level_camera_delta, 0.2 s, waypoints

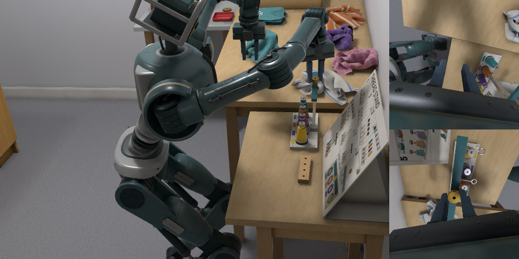R 328 804 1606, 1 100 0, -99 1 -15, 25. L 129 783 1774, 0 100 0, 98 0 -21, 32. Base. Camera 1021, -5 52 86, 100 9 0

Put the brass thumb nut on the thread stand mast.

R500504500500500500490 L500500500 B500500500
